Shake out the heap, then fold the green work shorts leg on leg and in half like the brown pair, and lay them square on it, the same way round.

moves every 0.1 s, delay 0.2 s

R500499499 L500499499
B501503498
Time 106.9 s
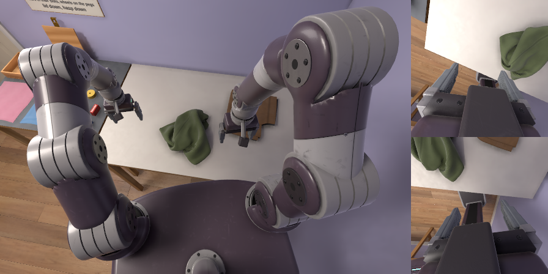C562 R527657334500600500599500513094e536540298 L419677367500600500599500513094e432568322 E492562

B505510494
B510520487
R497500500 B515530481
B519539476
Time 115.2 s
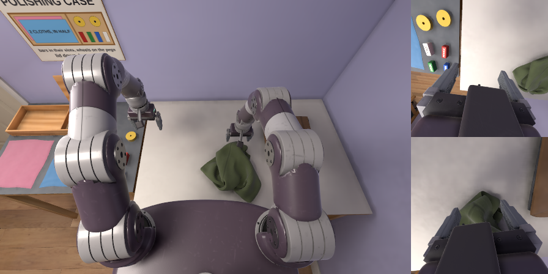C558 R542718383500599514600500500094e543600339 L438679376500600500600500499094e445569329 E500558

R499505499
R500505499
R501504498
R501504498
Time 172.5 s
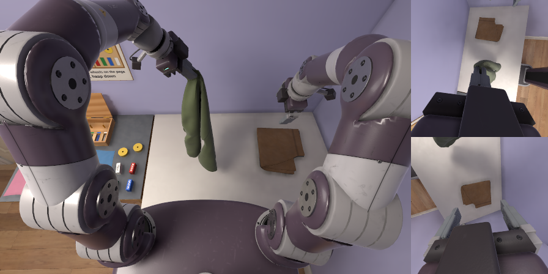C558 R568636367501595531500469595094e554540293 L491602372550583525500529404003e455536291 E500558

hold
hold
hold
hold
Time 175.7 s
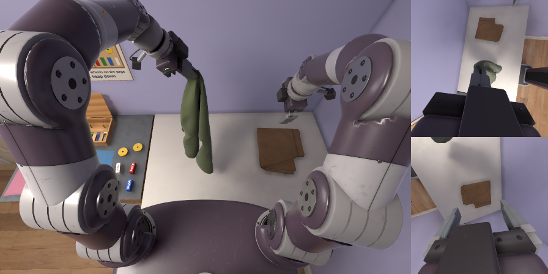C558 R568636367501595531500469595094e554540293 L491602372550583525500529404003e455536291 E500558

hold
hold
hold
hold
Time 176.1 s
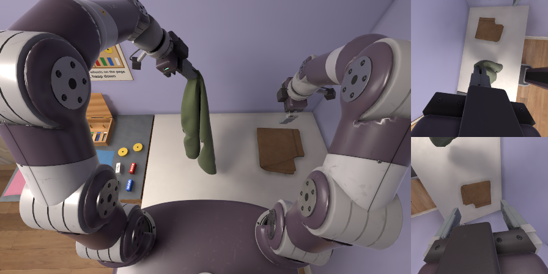C558 R568636367501595531500469595094e554540293 L491602372550583525500529404003e455536291 E500558

hold
hold
hold
hold
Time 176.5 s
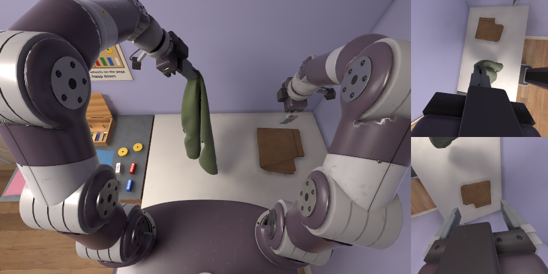C558 R568636367501595531500469595094e554540293 L491602372550583525500529404003e455536291 E500558

hold
hold
hold
hold
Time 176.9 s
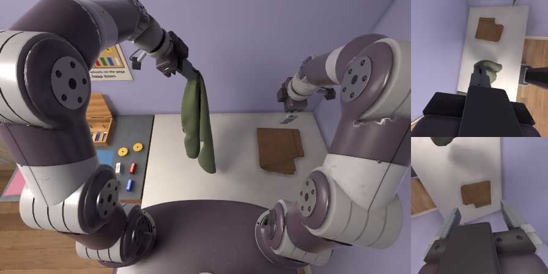C558 R568636367501595531500469595094e554540293 L491602372550583525500529404003e455536291 E500558

hold
hold
hold
hold
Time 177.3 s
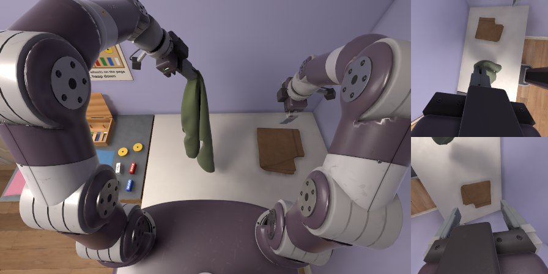C558 R568636367501595531500469595094e554540293 L491602372550583525500529404003e455536291 E500558

hold
hold
hold
hold
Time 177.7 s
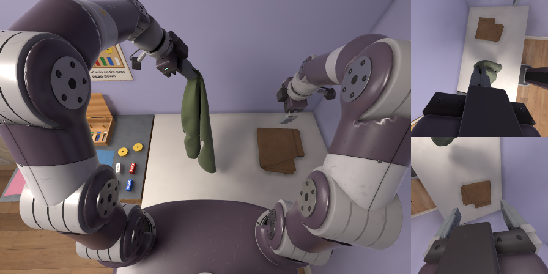C558 R568636367501595531500469595094e554540293 L491602372550583525500529404003e455536291 E500558

hold
hold
hold
hold
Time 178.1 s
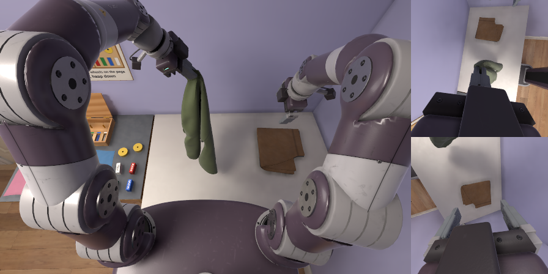C558 R568636367501595531500469595094e554540293 L491602372550583525500529404003e455536291 E500558

hold
hold
hold
hold
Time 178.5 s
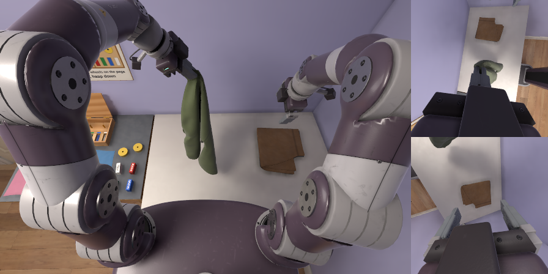C558 R568636367501595531500469595094e554540293 L491602372550583525500529404003e455536291 E500558

hold
hold
hold
hold
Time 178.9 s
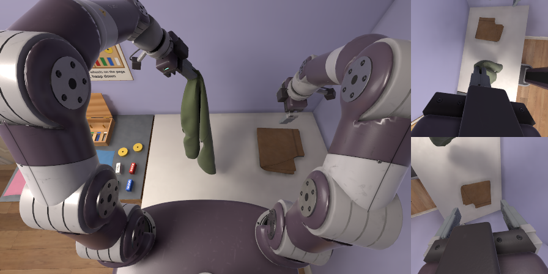C558 R568636367501595531500469595094e554540293 L491602372550583525500529404003e455536291 E500558

hold
hold
hold
hold
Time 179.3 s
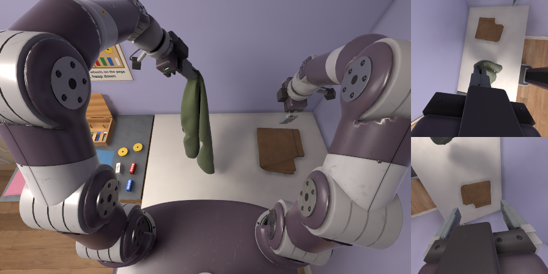C558 R568636367501595531500469595094e554540293 L491602372550583525500529404003e455536291 E500558

hold
hold
hold
hold
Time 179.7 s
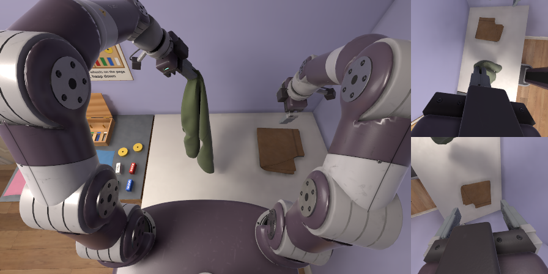C558 R568636367501595531500469595094e554540293 L491602372550583525500529404003e455536291 E500558

hold
hold
hold
hold
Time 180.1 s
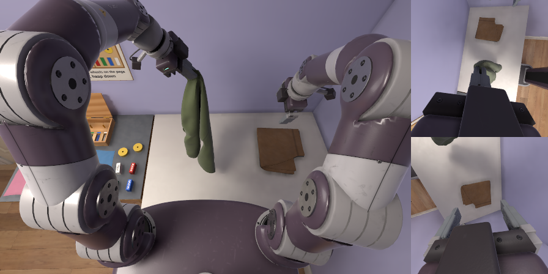C558 R568636367501595531500469595094e554540293 L491602372550583525500529404003e455536291 E500558

hold
hold
hold
hold
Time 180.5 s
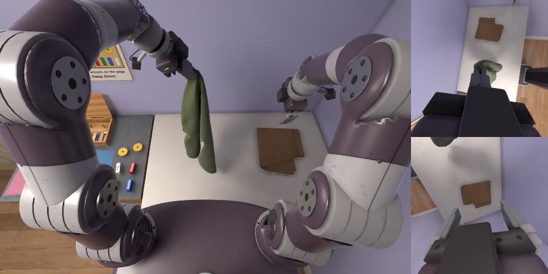C558 R568636367501595531500469595094e554540293 L491602372550583525500529404003e455536291 E500558

hold
hold
hold
hold
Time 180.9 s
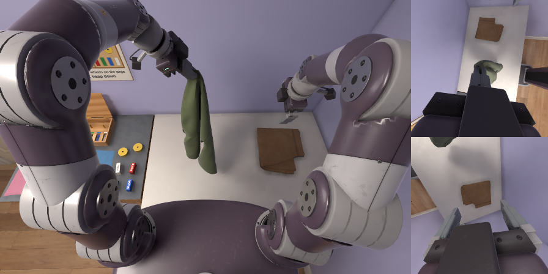C558 R568636367501595531500469595094e554540293 L491602372550583525500529404003e455536291 E500558

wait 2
L500498499502504501500
L499498499504508502500
L498498499505512503500
L498498499506515504500
